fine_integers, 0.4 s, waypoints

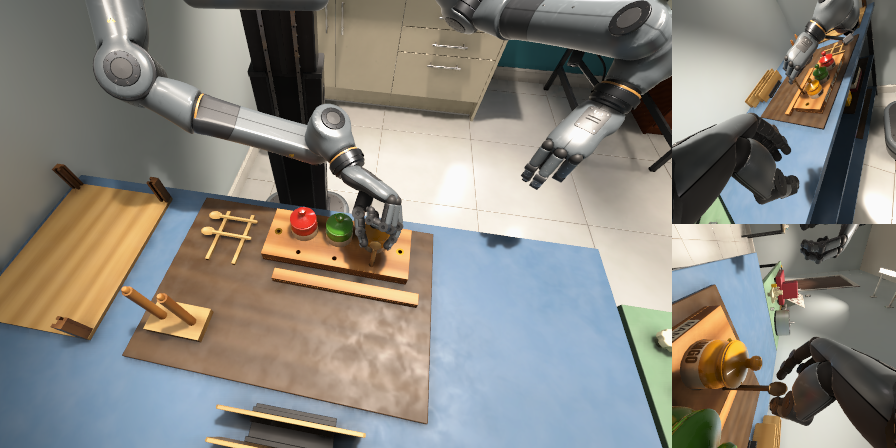R 489 243 134, 77 -5 -64, 25 94 23, 14, tips 17 26 124, 25 69 124, 6 44 69, -13 41 61. L 355 550 189, 0 1 -100, -72 70 1, 32, tips 17 -23 123, 26 -71 124, 6 -71 124, -13 -40 66. Base. Camera 785 184 631, -55 -2 -83, -4 100 0
48949,24321,13353,4078,22294,1248,1365,1690,2602,12366,2549,6858,12441,560,4376,6861,-1330,4110,6136,35514,55046,18884,12261,-28923,-118,3156,1705,-2283,12334,2569,-7063,12438,560,-7116,12447,-1310,-4016,6638,0,0,0

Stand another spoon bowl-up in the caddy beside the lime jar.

48951,24319,13353,4080,22294,1249,1872,1690,2227,12364,2530,7058,12443,560,4376,7361,-1315,4022,6640,35505,55032,18891,12261,-28922,-119,3179,1706,-2197,12384,2611,-7051,12437,560,-7124,12443,-1326,-4072,6660,-2,0,-3
